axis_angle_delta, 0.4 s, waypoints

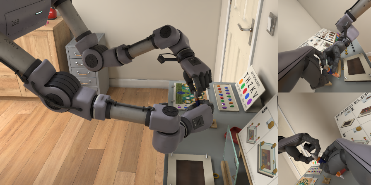R 638 72 193, -13 96 -26, 93 21 30, 8, tips 15 34 124, 21 58 125, 5 57 125, -12 43 56, -28 40 51. L 633 86 216, 28 -24 -93, -56 75 -37, 2, tips 15 -34 108, 22 -58 109, 5 -44 67, -11 -40 60, -27 -37 55. Base. Camera 705 -779 712, -27 83 -49, 96 29 -3

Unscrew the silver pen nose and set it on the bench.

right position: 0.0 0.0 0.0; rotation: -0.49 0.08 -0.87 0.1; gripper: 0.0; thumb: 0.5 3.5 -1.7; index: -0.1 -1.7 -0.8; middle: 0.0 -2.1 -1.3; ring: 0.0 -0.1 0.0; little: 0.0 0.0 0.0
left position: 0.0 -0.2 0.0; rotation: 0.28 -0.37 -0.88 6.0; gripper: 0.3; thumb: 0.0 0.1 0.0; index: 0.0 -0.1 0.0; middle: 0.0 0.0 0.1; ring: 0.0 0.0 0.2; little: 0.0 0.0 0.1
base: 0.0 0.0 0.0
